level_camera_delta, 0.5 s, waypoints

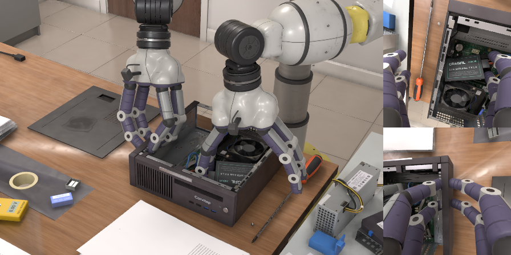R -81 850 1224, -1 93 -37, -84 20 51, 9, tips 29 -20 234, 29 16 232, -29 19 232, -29 -7 232. L 162 868 1119, 14 98 -11, -93 17 32, 202, tips 30 116 234, 29 -115 234, -29 -116 235, -29 117 234. Camera 930, 1 55 84, 100 -2 0

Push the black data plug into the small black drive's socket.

R497503499498501499491t500531484i501462480m500464482r500532482 L505505497498500495499t500498501i500500500m500500500r500493502
